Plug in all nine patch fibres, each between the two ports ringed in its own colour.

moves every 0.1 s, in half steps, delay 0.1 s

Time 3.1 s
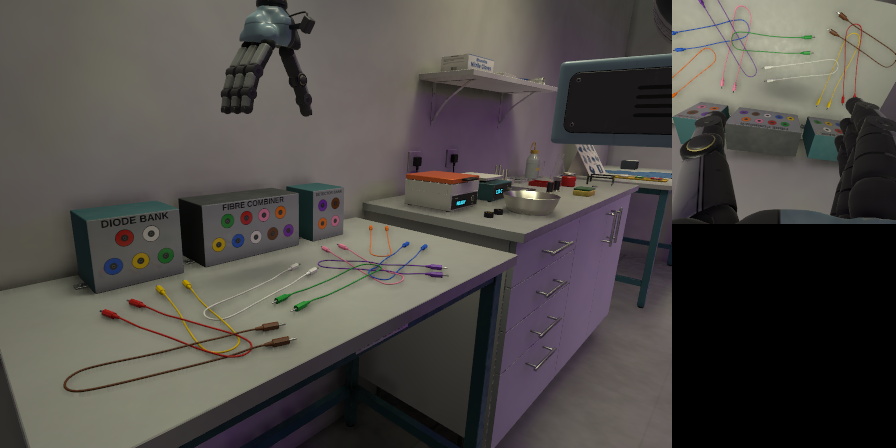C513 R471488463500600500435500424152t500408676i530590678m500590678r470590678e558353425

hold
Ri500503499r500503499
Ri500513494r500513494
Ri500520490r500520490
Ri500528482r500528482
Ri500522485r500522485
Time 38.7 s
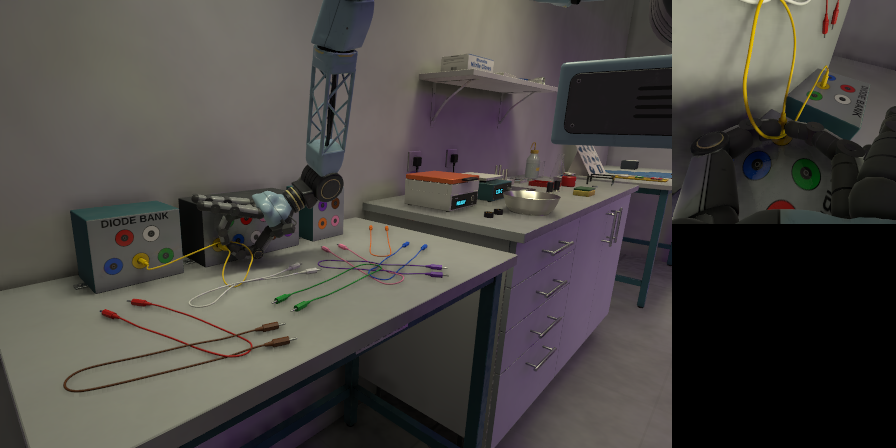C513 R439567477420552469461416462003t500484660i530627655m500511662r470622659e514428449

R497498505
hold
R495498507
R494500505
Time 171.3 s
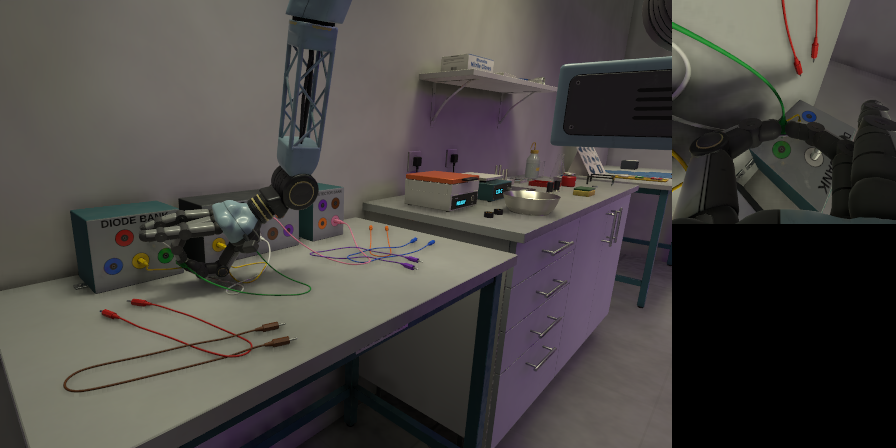C513 R426567446420555477457420459004t500484659i530608670m500511661r470595677e506420431

Ri500508494r500519487
Ri500508494r500515489
Rr500512491
Ri500508493r500507494
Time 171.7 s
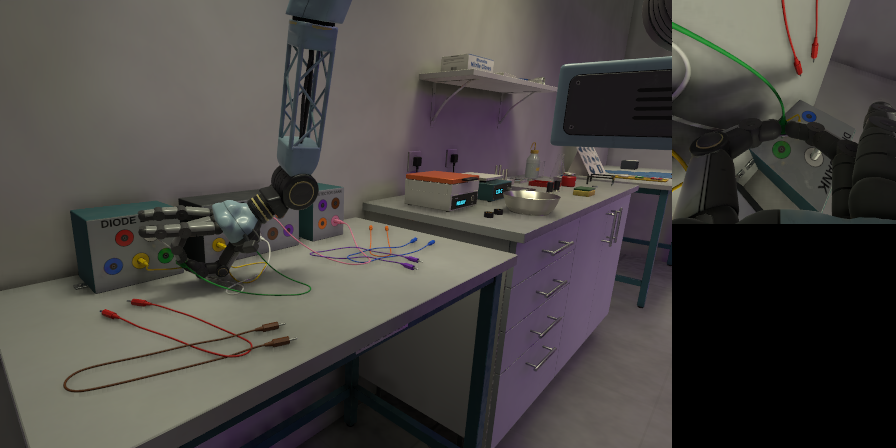C513 R426567446420555477457420459004t500484659i530614666m500511661r470616663e506420431

Ri500509492
hold
hold
R491500508498506504500
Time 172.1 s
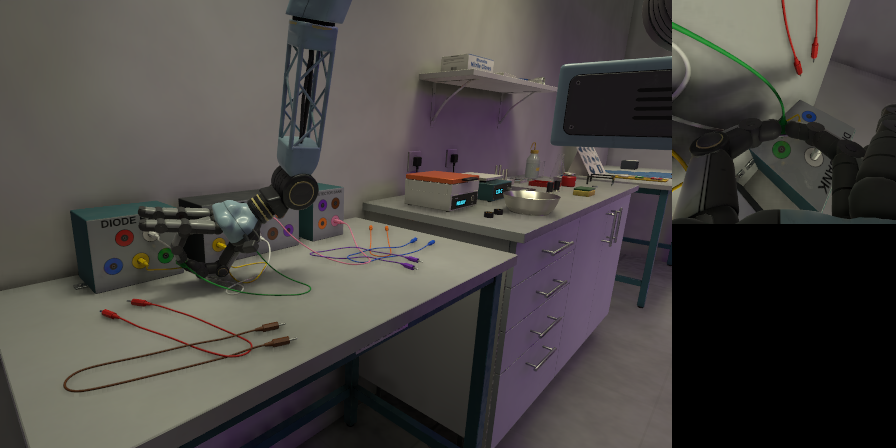C513 R426567446420555477457420459004t500484659i530625657m500511661r470622659e506420431

R483500515499510508500
R479502521499510508500
R476502524499508508500
R477500523500506506500
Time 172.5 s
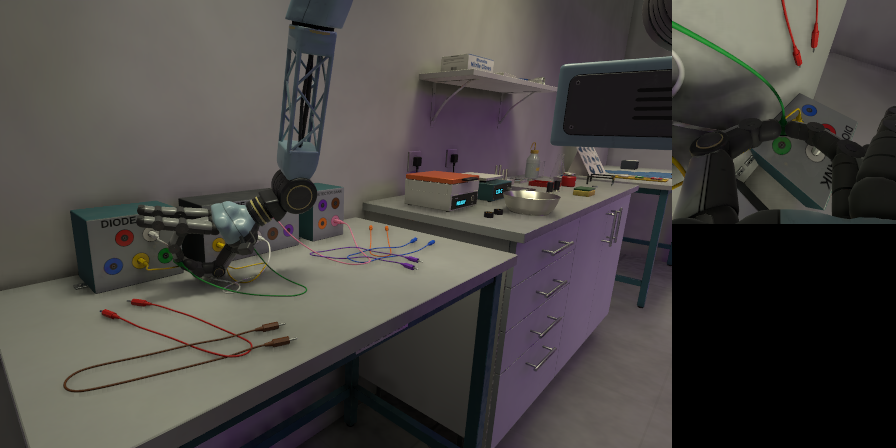C513 R423567449417552481458418461004t500484659i530626655m500511661r470621660e506423432

R480500520
R485498516
R489500512
R491500511
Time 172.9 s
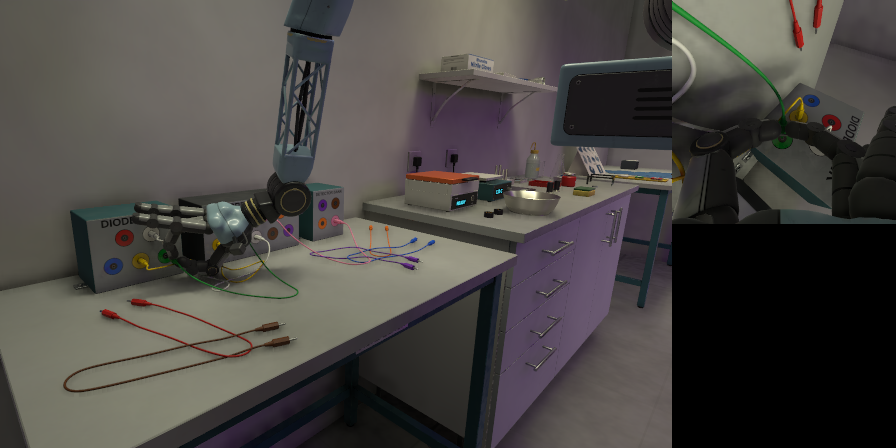C513 R418567453415550483459417462004t500484659i530626655m500511661r470621660e506425433

R492500509
R495500507
hold
hold
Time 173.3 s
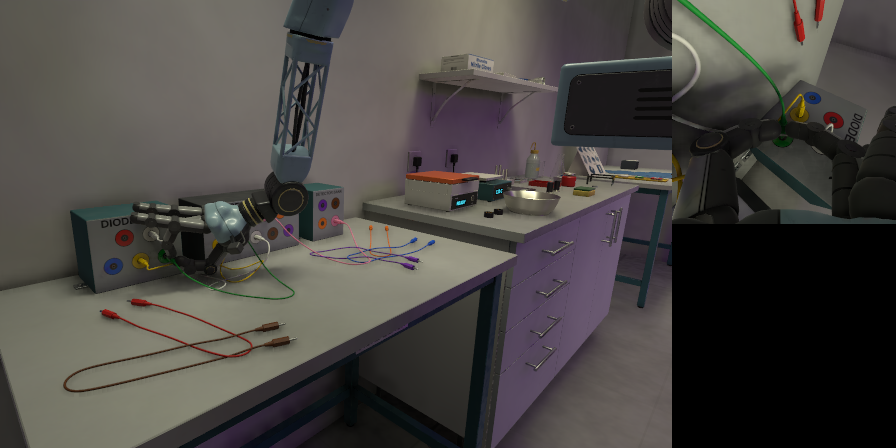C513 R417568454415550483459417462004t500484659i530626655m500511661r470621660e506426434

hold
R500500497
R506502492
R509502486
R511500488
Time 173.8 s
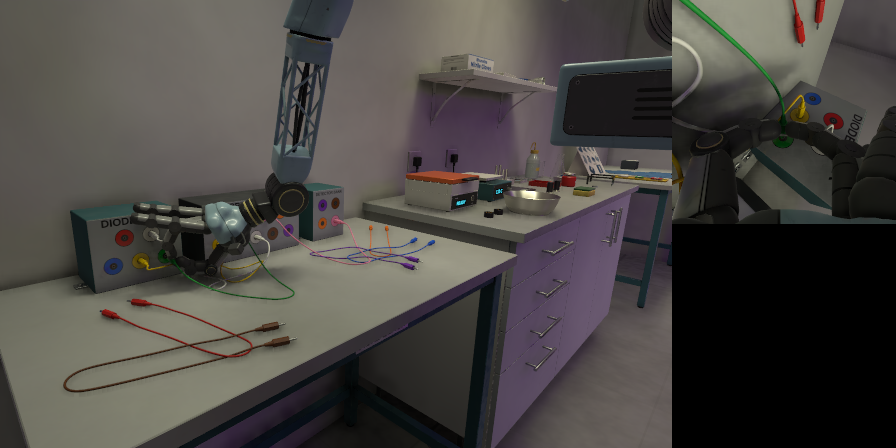C513 R418568453415550483459417462004t500484659i530626655m500511661r470621660e506426434

R509500489
R509500492
R506500495
hold
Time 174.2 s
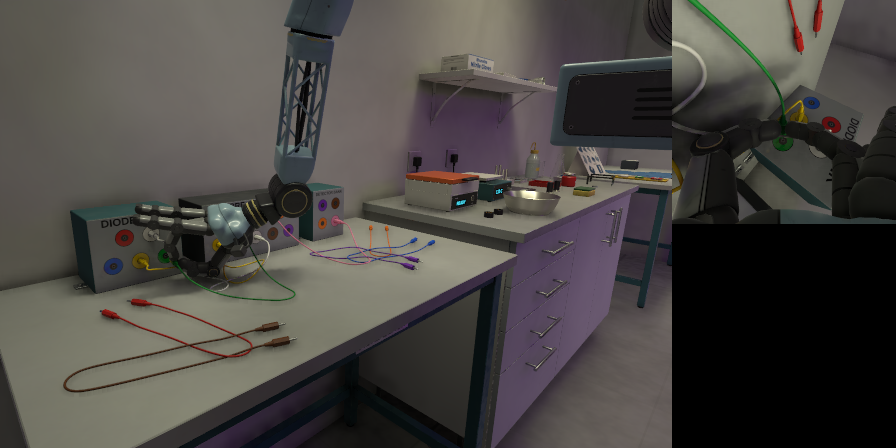C513 R420568451415550483459417462004t500484659i530626655m500511661r470621660e506425433

hold
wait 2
R498498501499498498500
R498498504499496498500
R495498507499496498500
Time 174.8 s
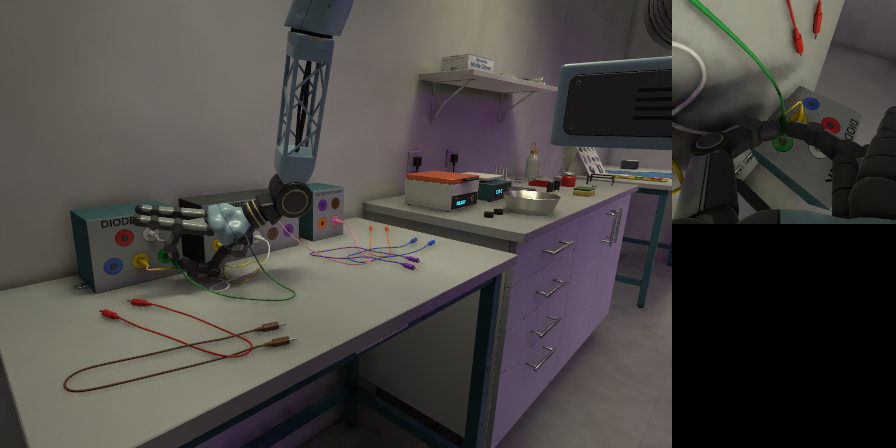C513 R420568451415550483459417462004t500484659i530626655m500511661r470621660e506425433

R495498507499496498500
R491498508
R491500508
R491500511
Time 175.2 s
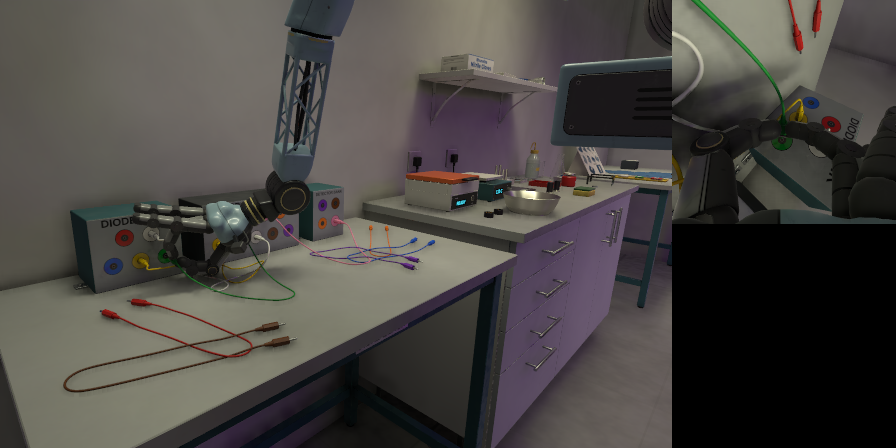C513 R419567452416551480459417462004t500484659i530626655m500511661r470621660e506425434

R491500511
hold
hold
hold
